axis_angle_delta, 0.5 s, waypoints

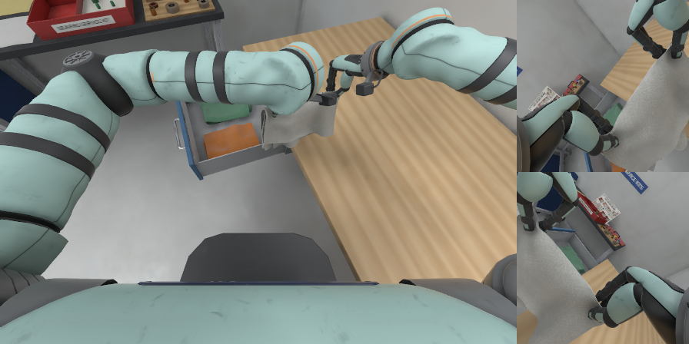R 518 -185 1002, 9 5 -99, 87 49 10, 5, tips 12 22 105, 18 40 105, 2 40 106. L 465 -37 1002, 10 2 -99, -98 -17 -10, 4, tips 14 -21 105, 18 -37 104, 5 -39 105. Base. Head 0 57. Camera 125 -2 1347, 43 0 -90, 0 -100 0

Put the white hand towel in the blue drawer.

right position: -0.1 0.0 0.1; rotation: 0.28 -0.58 0.76 0.7; gripper: 0.1; thumb: 0.3 2.4 -0.9; index: -0.2 -1.5 -0.7; middle: 0.3 -0.9 -0.6
left position: -0.1 0.0 0.1; rotation: 0.17 -0.97 -0.19 0.1; gripper: 0.1; thumb: 0.1 -2.4 -0.8; index: -0.3 1.3 -0.7; middle: -0.1 0.8 -0.5
base: 12.2 3.9 9.4
